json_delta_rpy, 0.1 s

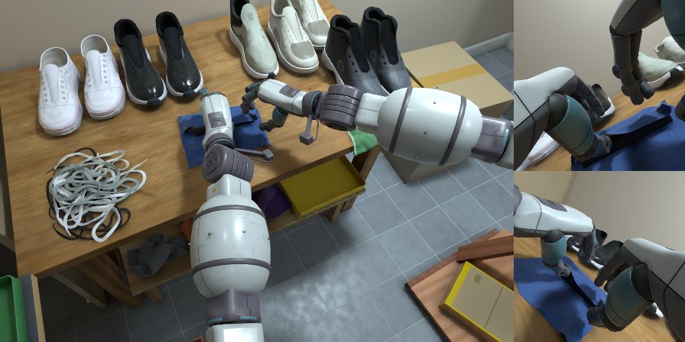R 874 -61 815, 39 27 -88, 82 33 46, 40, tips 21 28 153, 30 88 155, 6 88 154. L 925 37 813, 66 -10 -75, -74 11 -66, 38, tips 21 -28 153, 30 -87 155, 6 -87 155. Base. Camera 310 221 1495, 50 -25 -83, -43 -90 1

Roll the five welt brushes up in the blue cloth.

{}
